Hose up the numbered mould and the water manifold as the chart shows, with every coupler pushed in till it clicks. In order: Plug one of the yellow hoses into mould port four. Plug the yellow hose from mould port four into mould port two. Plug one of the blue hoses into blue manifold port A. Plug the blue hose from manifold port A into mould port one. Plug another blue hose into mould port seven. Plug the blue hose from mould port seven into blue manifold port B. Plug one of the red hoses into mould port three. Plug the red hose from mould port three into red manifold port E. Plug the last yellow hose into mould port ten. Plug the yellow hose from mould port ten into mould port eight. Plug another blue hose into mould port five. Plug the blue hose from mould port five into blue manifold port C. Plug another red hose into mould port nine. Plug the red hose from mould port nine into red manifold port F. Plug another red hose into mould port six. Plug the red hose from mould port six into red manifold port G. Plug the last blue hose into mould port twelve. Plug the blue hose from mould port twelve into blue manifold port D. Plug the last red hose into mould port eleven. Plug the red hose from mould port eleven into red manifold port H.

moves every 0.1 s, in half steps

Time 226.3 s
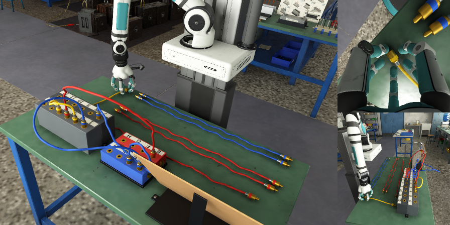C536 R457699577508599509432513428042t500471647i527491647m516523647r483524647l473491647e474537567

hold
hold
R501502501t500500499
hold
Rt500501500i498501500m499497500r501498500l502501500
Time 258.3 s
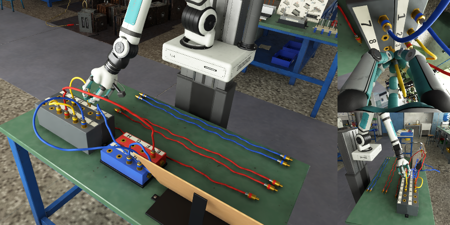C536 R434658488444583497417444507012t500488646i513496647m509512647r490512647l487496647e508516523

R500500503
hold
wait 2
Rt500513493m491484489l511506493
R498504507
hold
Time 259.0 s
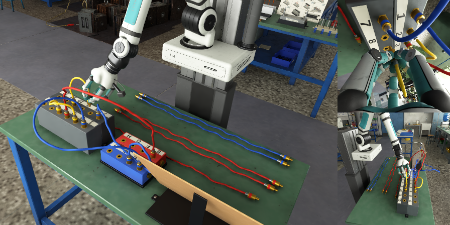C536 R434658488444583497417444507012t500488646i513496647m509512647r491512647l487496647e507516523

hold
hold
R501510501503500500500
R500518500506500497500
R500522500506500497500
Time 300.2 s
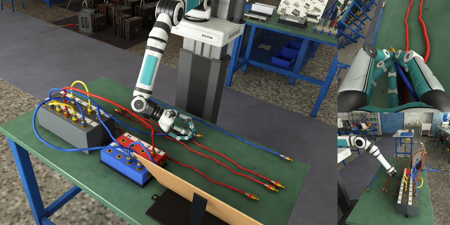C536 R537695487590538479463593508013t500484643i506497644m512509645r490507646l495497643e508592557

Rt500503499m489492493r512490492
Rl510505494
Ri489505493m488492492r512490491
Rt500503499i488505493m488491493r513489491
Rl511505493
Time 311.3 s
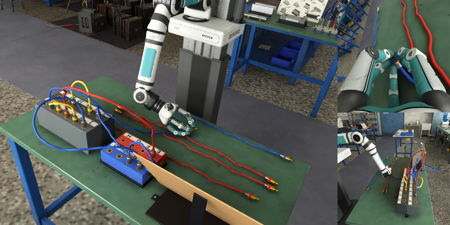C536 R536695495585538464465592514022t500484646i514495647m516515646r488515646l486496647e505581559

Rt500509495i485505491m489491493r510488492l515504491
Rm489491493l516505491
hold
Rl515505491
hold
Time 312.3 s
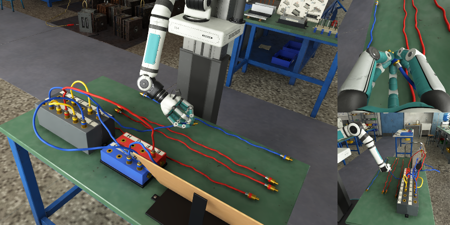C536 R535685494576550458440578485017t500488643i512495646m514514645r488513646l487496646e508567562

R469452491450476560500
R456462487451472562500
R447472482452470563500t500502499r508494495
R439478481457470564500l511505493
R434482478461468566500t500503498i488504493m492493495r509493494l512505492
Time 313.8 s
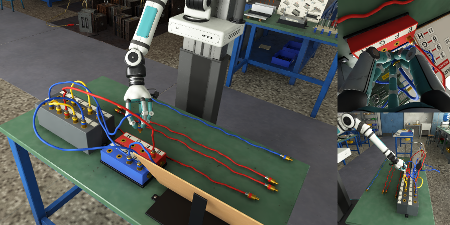C536 R482672464513577438481440422017t500489643i512496646m514514645r488512645l487496646e510552568

R447504429
R449504430
R449504430
R453502434
R461502446
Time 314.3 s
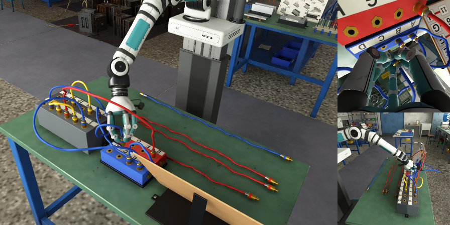C536 R469673445512578438481441422017t500489643i512496646m514514645r488512645l487496646e505573562

R476500470r511490492
R492500491
hold
Rt500501499i490503494m493495496r509494495l510504494
R500502503
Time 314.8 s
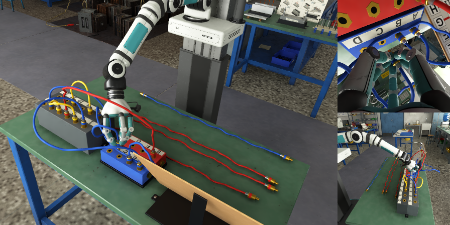C536 R467673442512577438481440422017t500488643i513495646m515514645r488513646l487496646e504579561

R500512503497500503500
R500522503497500506500r508494495
R501526504497500506500
R501526504497500506500t500502500
R500522503
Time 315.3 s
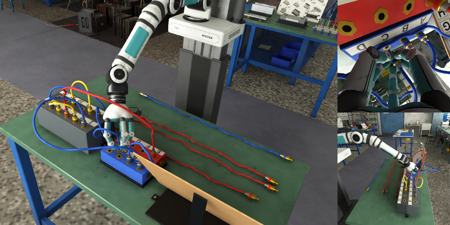C536 R467679442509576436484438423017t500488643i513495646m515514645r489513646l487496646e504581560

R500516500
R499510501l510503494
R500510503
R500510503t500502499
R500512503i490504494
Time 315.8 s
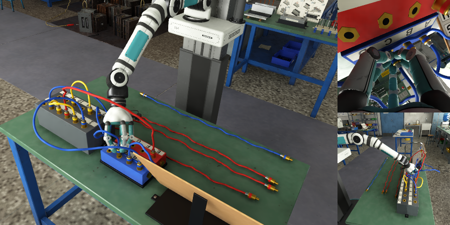C536 R467682442509576436484438423017t500488644i513495646m515515645r489513646l488496646e504584560

R500508503l509503495
Ri488504493m491493495r508492494l512503493
Rt500503498i486505492m490492494r509490493l513504492
Rt500504497i485505491m489490493r510489492l514504491
Rt500507496i481506488m487487491r512486490l518505489
R500506503t500515490i471510477m480478480r519477479l529509477
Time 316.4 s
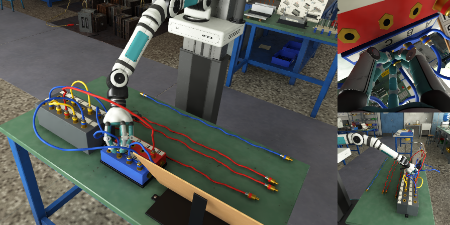C536 R467682442508576436484438424016t500489643i512496646m515515645r488513646l488497645e504584560

R500506503499500499500t500520485i464512467m476472472r523471470l536511468
R500510503m475472471
R500514500r524472470
R501516499m476474472l535510468
R501518499
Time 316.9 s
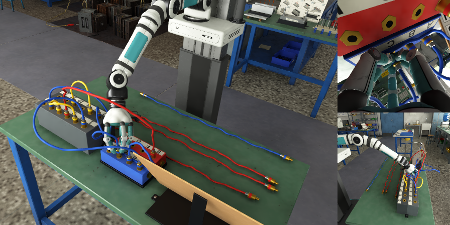C536 R467683443509576435484437424013t500493641i511497645m514512644r488511645l489497645e504585560

R501524499
R503526500t500513490i466509469m476479475
hold
hold
R503514500501500507500
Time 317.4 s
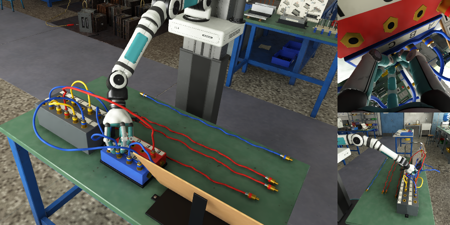C536 R466684443509575435484437424008t500497639i511499644m515508643r488509644l490499644e504586560

R504504501501500513500
R504506501
R501512501500500503500
R501518501
R500524500
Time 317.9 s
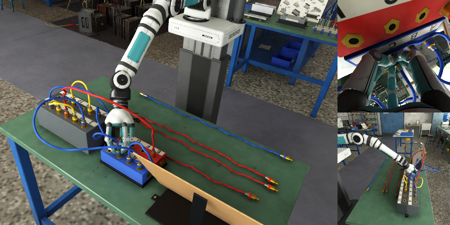C536 R467684443504576435488436424007t500496639i510498644m514508642r488508644l490498644e505583559

R500528500
R500532500
R500532500
hold
Ri466509470l534509470
hold
R500526500
R500520500
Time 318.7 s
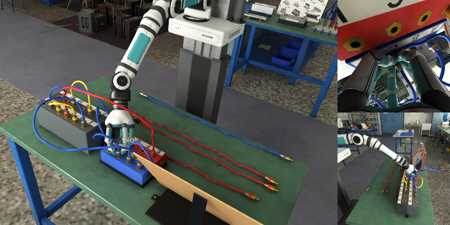C536 R467685443504575435488435425007t500497639i510499644m515508643r488509644l491499644e505585559

R500512500
R500506500
R500500500
R500498500l534509469
R500498500
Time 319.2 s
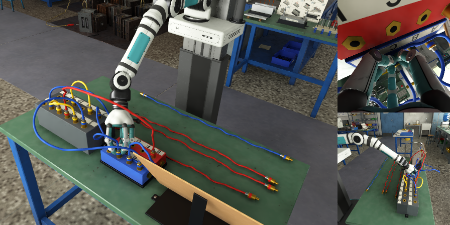C536 R467685443504576435487436424007t500496639i510498644m514507642r488508644l491498644e505584559

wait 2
Rt500510492i469509473m480479479r522477475l531509473
Rt500499500i484504488m488490491r513488489l515504488
Rt500485506i504498500m499504502r501504500l495497500
Rt500481507i512495502m503509504r497510502l487495502
Ri514496503m503511504r499512503l486496503
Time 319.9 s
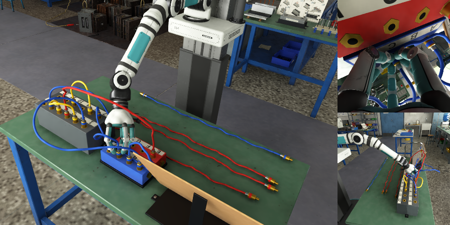C536 R467684442504576435488436424019t500488641i516494645m517511645r486513645l484494645e505583559

Rt500483507m501511504r498511503l487496503
Rt500484506i504499501m496510502r500505501l491497501
Rt500483507m496503500r501501500
Rt500482507m497500499
Rt500481508r501499500
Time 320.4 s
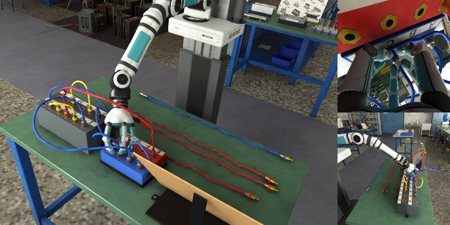C536 R467683442504576435487436425028t500483643i523493647m514520647r486520647l473491647e505583559

R501514507t500480508l500501501
Rt500479508m500499500l501501501
Rt500479507l502501500
Rt500478507l503501500
Rt500492504i498501500m499498500r501498500l504501499
Rt500498501i497501498m498497498r502496498l504501498
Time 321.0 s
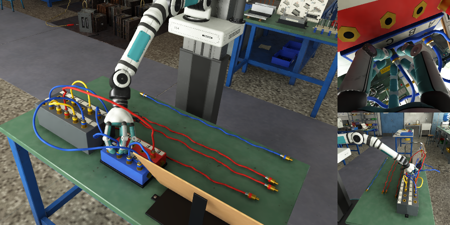C536 R467683442504576435487436425026t500482644i522493647m513519647r487519647l476492647e505583559

R503516509t500502500i492503496m495493496r505492496l509503496
R503508506t500493504i499500500m500499500r500499500l502501500
R501502504t500490505r499502501l500500501
Rt500489505r498504502
Rt500489505r499502501
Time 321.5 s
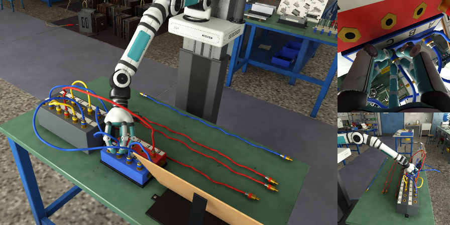C536 R467682442504576435488436424025t500482645i520493646m513518647r487518646l479494646e505582559

Rt500489504
Rt500489504
Rt500499502i498501500m497497500r502497500l503501500
Rt500502501i496501500m497496500r503496500l504501500
Rt500503501m496496500r503495500l504501500
Rt500503501i496501500m499500499r503495500l505501500
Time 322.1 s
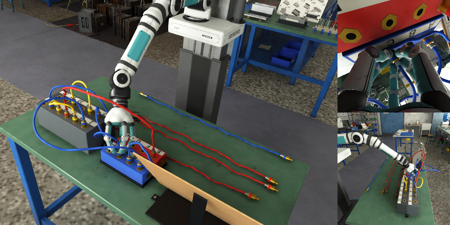C536 R467683442504576435488436424020t500485646i518494646m512517648r489515647l482494646e505582559

Rt500503501i496502500m500500499r502497500l504501500
Rt500504501i496502500r500500499l505501500
Rt500499500i495502500l505502500
Ri500499500l505502500
Ri501499499r501499499l505502500
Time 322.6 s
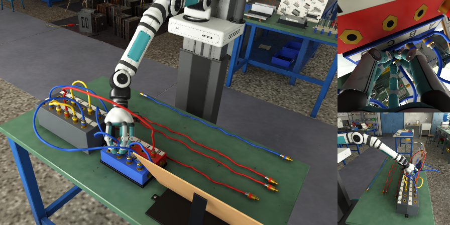C536 R467683442504576435488436424020t500487646i514496647m513518648r489515647l488496647e505582559

Rt500500501i497501499m498498499l502501499
Rt500511495i482506490m489485490r511486491l516505489
Rt500521486i468510477m480473478r519474478l529509475
Rt500523483i465511472m478470473r521471473l533510471
Rt500524482i464512468m476468470r523470470l535510468
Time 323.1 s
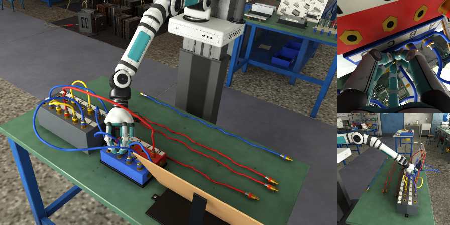C536 R467683442504576435488436424014t500491644i512496646m512516646r490512646l490498646e505582559

Rt500524482i463512466m476468468r524470468l536510466
Rt500523482
hold
hold
R500504503499500499500
R500506503497500497500
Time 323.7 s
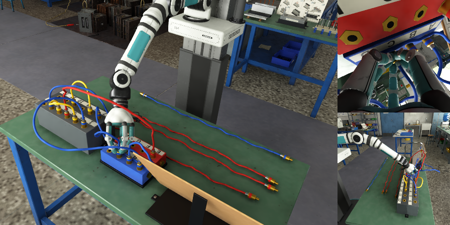C536 R467683443504576435487436424013t500492644i511496646m512515646r490512646l491498646e505582560

R500510503
R500514503
R501520501
R501524501
R501522501
